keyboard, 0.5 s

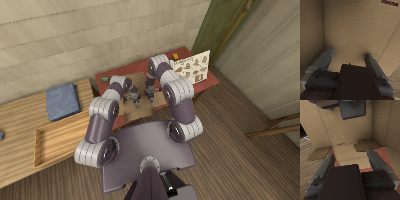R -1 819 452, -1 100 2, -25 -2 97, 94. L -134 891 439, 0 100 0, 24 0 -97, 93. Base. Camera 906, 0 89 46, 100 0 0

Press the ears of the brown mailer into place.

R> d24 r15 s92
